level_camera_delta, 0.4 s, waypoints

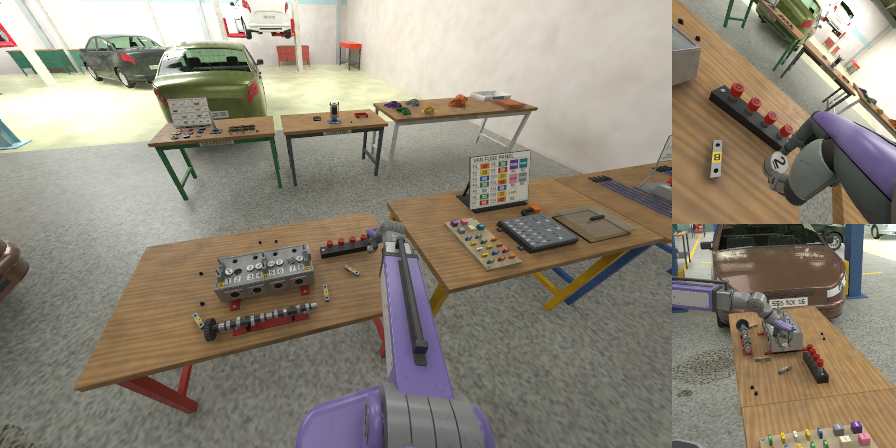R 155 733 669, 0 100 0, -24 0 97, 7, tips 15 27 122, 15 66 123, 7 31 73, -8 28 67, -17 30 58. Base. Camera 905, 0 67 75, 100 0 0

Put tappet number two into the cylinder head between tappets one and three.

R406452485500500500493t503528489i505471491m500501497r500501496l500501499 B500500500
